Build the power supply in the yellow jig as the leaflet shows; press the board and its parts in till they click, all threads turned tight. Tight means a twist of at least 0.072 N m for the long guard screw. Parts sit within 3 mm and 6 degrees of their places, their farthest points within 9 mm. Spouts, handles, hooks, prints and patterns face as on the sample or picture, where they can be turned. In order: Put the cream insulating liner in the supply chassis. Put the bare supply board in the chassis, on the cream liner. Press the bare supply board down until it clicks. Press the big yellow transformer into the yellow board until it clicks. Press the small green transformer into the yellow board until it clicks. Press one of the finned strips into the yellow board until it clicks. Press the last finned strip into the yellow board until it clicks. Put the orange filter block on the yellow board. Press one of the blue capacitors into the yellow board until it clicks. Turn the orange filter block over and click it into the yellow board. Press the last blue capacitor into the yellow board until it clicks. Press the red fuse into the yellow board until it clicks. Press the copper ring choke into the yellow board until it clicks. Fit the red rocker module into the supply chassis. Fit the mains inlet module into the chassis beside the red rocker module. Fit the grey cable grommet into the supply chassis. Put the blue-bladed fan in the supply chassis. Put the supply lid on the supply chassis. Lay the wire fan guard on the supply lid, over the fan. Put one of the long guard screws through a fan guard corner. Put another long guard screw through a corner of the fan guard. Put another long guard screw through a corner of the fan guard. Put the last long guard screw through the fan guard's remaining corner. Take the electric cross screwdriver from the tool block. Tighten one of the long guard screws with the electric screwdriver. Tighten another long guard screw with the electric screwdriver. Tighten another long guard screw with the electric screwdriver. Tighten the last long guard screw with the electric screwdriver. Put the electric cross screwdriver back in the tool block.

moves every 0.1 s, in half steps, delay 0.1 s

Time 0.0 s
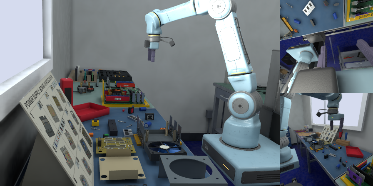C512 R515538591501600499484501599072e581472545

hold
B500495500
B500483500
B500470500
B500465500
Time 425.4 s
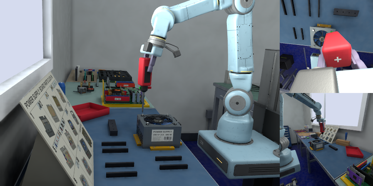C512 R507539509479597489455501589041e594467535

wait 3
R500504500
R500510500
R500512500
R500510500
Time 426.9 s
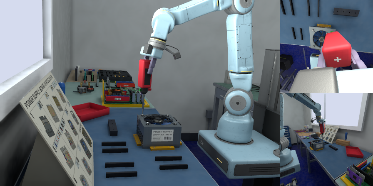C512 R507541509479597489455500589041e593467535

hold
hold
hold
hold
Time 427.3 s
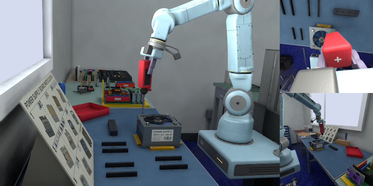C512 R507542509479597490455500589041e593467535

hold
hold
hold
hold
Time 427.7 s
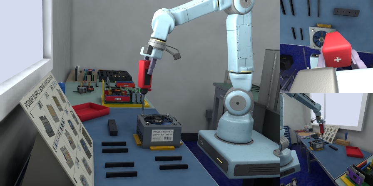C512 R507542509479597489455500589041e593467535

hold
hold
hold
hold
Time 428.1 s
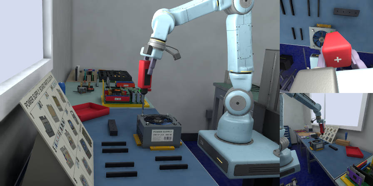C512 R507542509479597489455500589041e593467536

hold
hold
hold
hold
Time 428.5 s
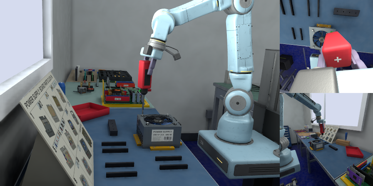C512 R507542509479597489455500589041e593467536

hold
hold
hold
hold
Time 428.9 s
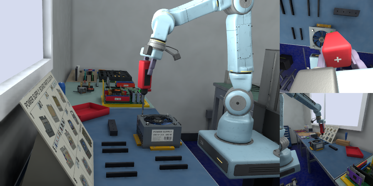C512 R507542509479597489455500589041e593467536

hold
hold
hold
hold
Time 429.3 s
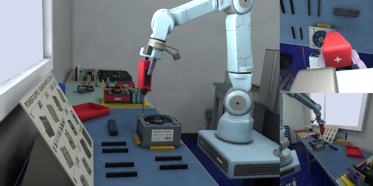C512 R507542509480597490453500588041e592467536

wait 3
R498506501500502500500
R499502503500500500500
R499500503500496500500
R501498502500494500500
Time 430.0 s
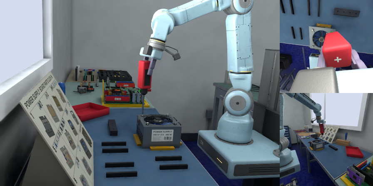C512 R507542509480597489453500588041e593467536

R501498502500492500500
R501496502500492500500
R501486502
R504476500
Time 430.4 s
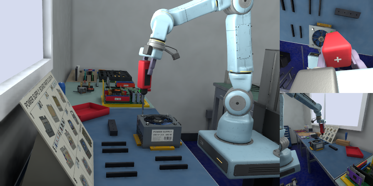C512 R507542510481597488448501586041e593467536

R517478503501502502500
R534488506
R559496511500506500500
R579498515500508500500
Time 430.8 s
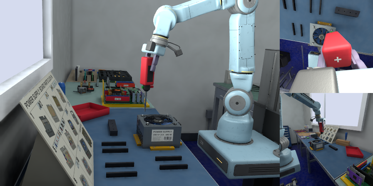C512 R511538510480597488449500586041e598466534

R586498516500508500500
R578498513500506500500e588508457
R558502510502504499500
R538506506
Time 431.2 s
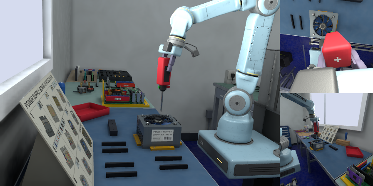C512 R526538513479597488453501588041e617467525

R517506503500502500500
hold
R500498500
hold
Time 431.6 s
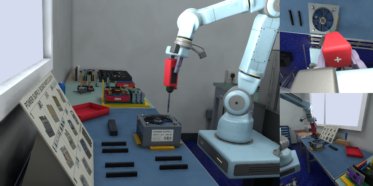C512 R533539514479597489455501589041e623468522

hold
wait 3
R500504500
R500510500
R500512500
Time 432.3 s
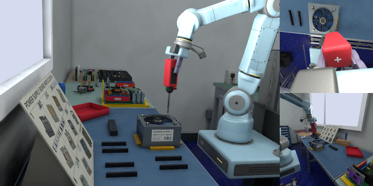C512 R533540514479597489455501589041e622468522

R500510500
R500514500
R500520500
hold
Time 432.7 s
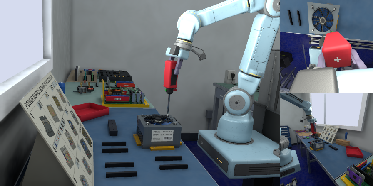C512 R533541513479597489455500589041e622468523

R498520501
hold
hold
hold
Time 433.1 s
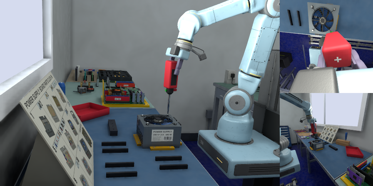C512 R533541513479597489455500589041e622468523

hold
hold
hold
hold
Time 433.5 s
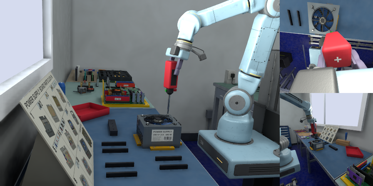C512 R533541513479597489455500589041e622468523

hold
hold
hold
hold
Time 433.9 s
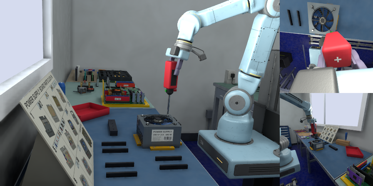C512 R533542513479597489455500589041e622468523

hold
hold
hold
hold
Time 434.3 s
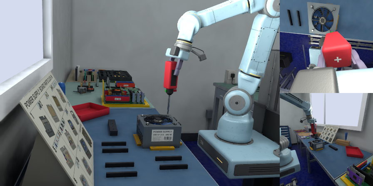C512 R533542513479597489455500589041e622468523

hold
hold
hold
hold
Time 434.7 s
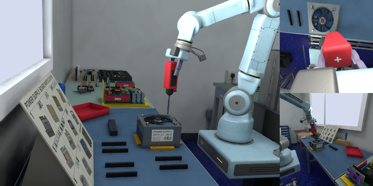C512 R533542513479597489455500589041e622468523

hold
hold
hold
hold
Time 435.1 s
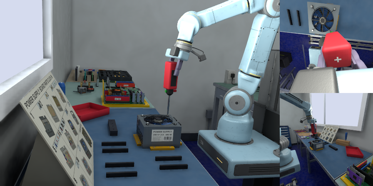C512 R533542513479597489454500589041e622468523

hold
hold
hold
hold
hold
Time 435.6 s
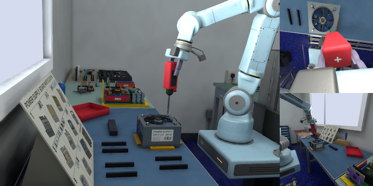C512 R533542513479597489454500589041e622468523

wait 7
R498506501500500500500
R499502503500496500500
R499500503500494500500
R501500502500492500500
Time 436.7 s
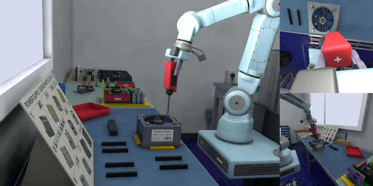C512 R533542514479597489453500588041e622468523

R501498502500492500500
R501496502500494500500
R500486500500496500500
R501476497
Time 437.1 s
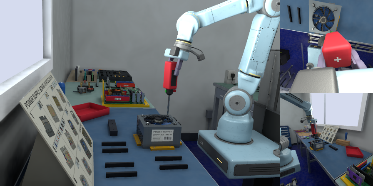C512 R533542514480597487449501586041e621468524

R505478482
R507488463501504502500
R511496439500506500500
R513498422500506500500
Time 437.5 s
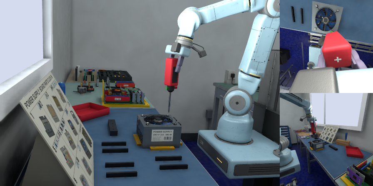C512 R534538510480597488449500586041e623468523

R514498415500508500500e500504487
R514498420500508500500e497502486
R511502439
R507506463500502500500
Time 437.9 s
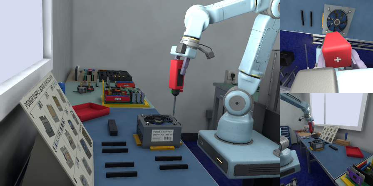C512 R536538495480597489453500588041e623468521

R504504485
R502500495
hold
hold
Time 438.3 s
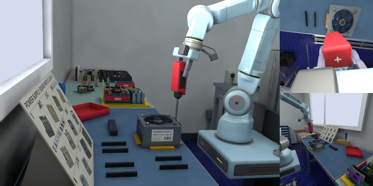C512 R537539488480597489455501589041e622468521

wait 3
R500506500
R498512501501500502500
R498512501
R500510500
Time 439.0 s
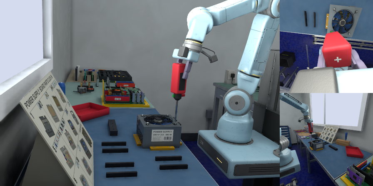C512 R537541488480597489455500589041e621468521

R500514500
R500520500
R498522501
hold
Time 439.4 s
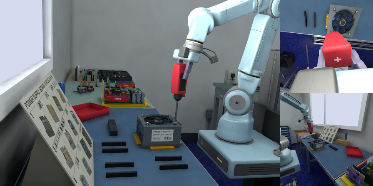C512 R537541488479597490455500589041e621468521

hold
hold
hold
hold
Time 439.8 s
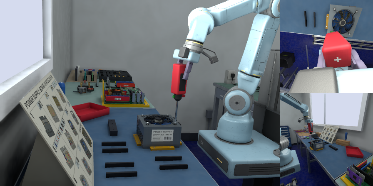C512 R537541487479597490455500589041e621468521

hold
hold
hold
hold
